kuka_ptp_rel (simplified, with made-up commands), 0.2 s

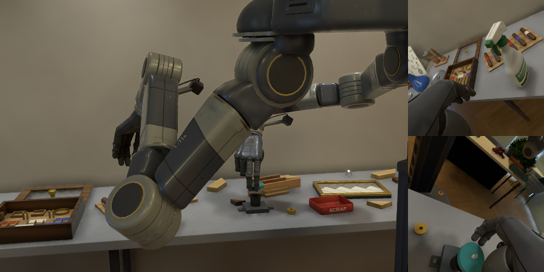R joints 27 72 -88 49 111 -91 -109, 509 -141 82, 0 0 -100, -63 77 0, 57, tips 15 11 124, 24 83 125, 6 82 125, -10 40 66, -21 39 60. L joints 68 50 -64 125 42 -98 28, 429 260 225, 0 0 -100, -100 0 0, 96, tips 15 12 123, 21 -106 124, 4 -106 125, -13 -107 122, -28 -104 102. Torso joints 565. Base. Camera -469 762 487, 79 -58 -20, -60 -80 -3

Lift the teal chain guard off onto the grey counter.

R: PTP_REL {A1 0.22, A2 -0.11, A3 0.03, A4 0.15, A5 -0.05, A6 0.22, A7 0.37}
R: GRIP(46.9)
R: SET_thumb({thumb_x -0.2, thumb_y 5.7, thumb_z 0.0})
R: SET_index({index_x 0.0, index_y -5.2, index_z 0.0})
R: SET_middle({middle_x -0.1, middle_y -5.1, middle_z 0.0})
